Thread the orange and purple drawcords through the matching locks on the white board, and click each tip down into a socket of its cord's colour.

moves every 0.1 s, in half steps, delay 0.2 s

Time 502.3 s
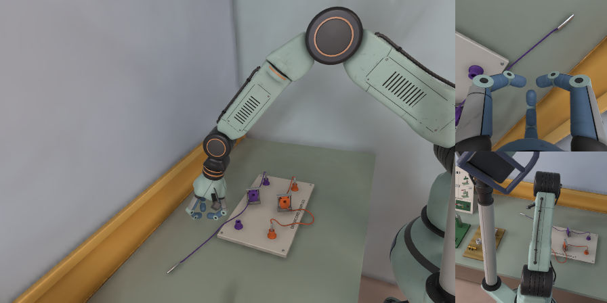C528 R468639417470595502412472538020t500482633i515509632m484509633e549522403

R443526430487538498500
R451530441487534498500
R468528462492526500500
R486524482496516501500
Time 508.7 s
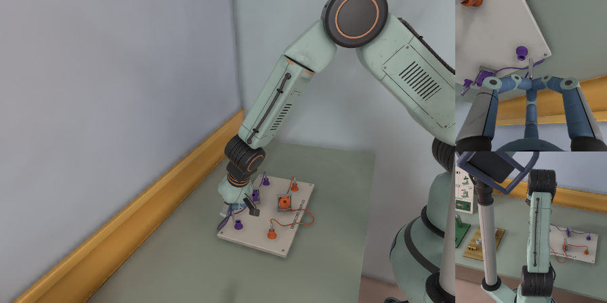C528 R492637426479591535402479495000t500493634i506505634m494504633e558511399

R502502500
hold
hold
hold
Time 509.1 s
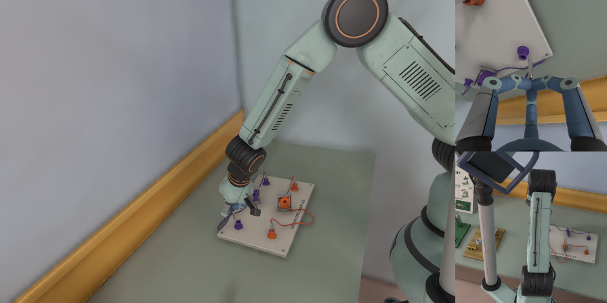C528 R492637426479591535402479495000t500493634i506505634m494504633e558511399

R501502506
R505502513
R508504517
R508504517
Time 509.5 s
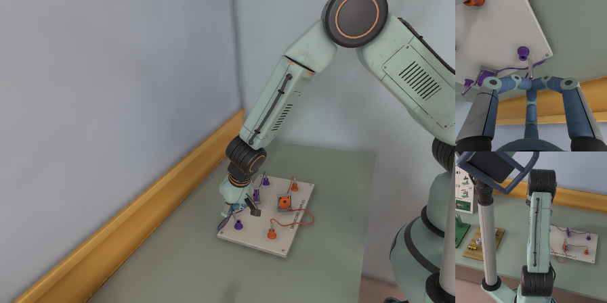C528 R492638426479591535402479495000t500493634i506505634m494504633e558511400

R507504515
R506504511
R504508507
R500512502
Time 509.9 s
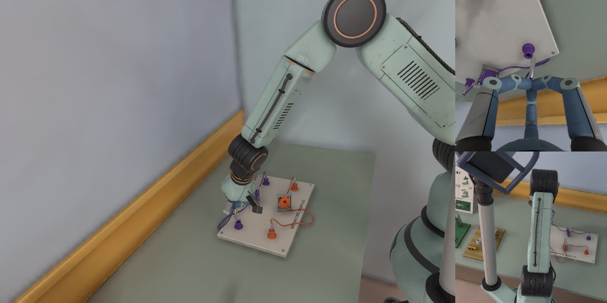C528 R494638430479591535402479495000t500493634i506505634m494504633e559512402

R500514500
R500514500
R502512498
R505512493
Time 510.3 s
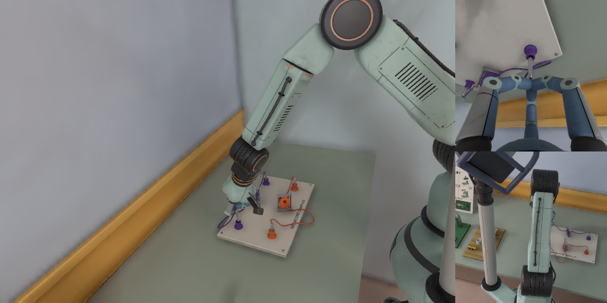C528 R494641430479591535402479495000t500493634i506505634m494504633e557513402

R503514495500498500500
R502516498
R500516500
R500516500
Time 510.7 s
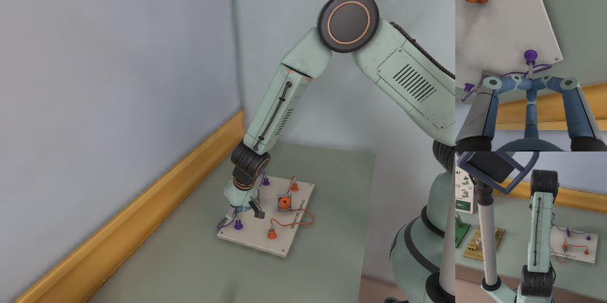C528 R495644429479591535402479494000t500493634i506505634m494504633e556515402

R500516500
R500518500
R498518500
hold
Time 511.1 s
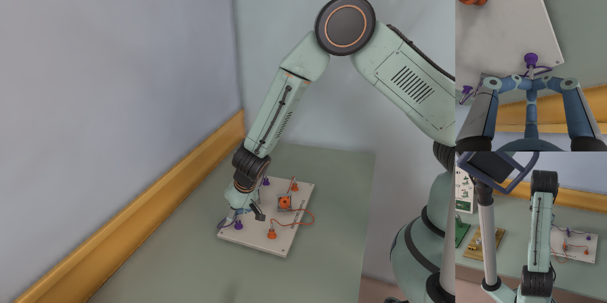C528 R495646430478591535402479494000t500494633i506505634m494505633e555516403

hold
hold
R500516498
hold
hold
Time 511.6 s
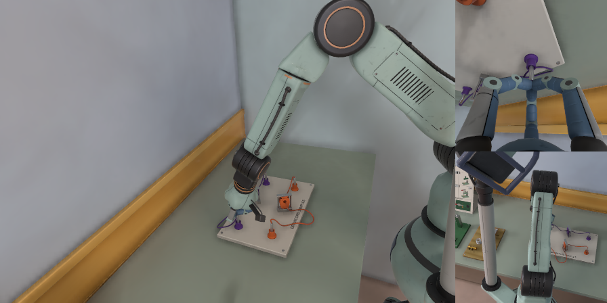C528 R495646430478591535402479494000t500494633i506505633m494505633e555516403

R498510498t500514489i482488483m518488483
R498506500t500508492i488491488m512492488
R498502500t500497497i500498495m501498495
R500498500t500490500i509503499m492504499
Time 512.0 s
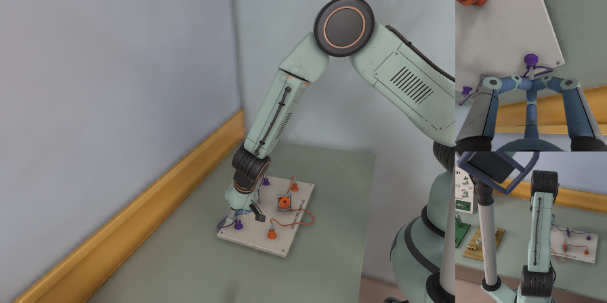C528 R495646430479591535402479494000t500493633i506505633m494504633e555516403

Rt500489501i510505500m491505500
Rt500491501i511505501m491505502
Rt500497500i505503501m496502501
Ri501501501
